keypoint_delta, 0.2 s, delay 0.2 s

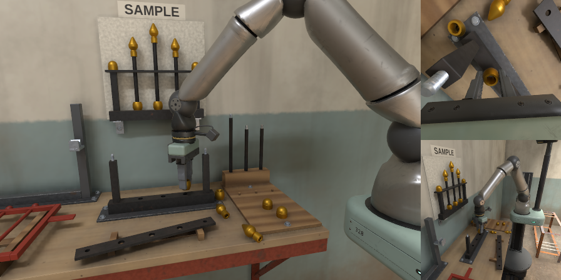R -74 252 647, 0 100 0, -30 0 -95, 28. Base. Camera 312, 0 19 98, 100 1 0

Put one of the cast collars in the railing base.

R501507499492500475509501528 B500500500
